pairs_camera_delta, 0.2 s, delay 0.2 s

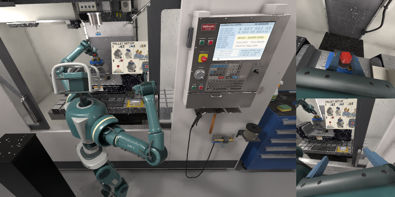R -28 -78 902, -11 -17 98, 96 -28 6, 110. L -532 -438 1475, 5 12 99, 100 -1 -5, 34. Base. Camera 1886, -3 -83 -55

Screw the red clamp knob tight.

R: position x=-1 y=-1 z=+0 rotation rx=+0.0 ry=+0.1 rz=+0.0 | L: position x=-3 y=+2 z=+3 rotation rx=+1.1 ry=+38.9 rz=+25.6 grip=-11
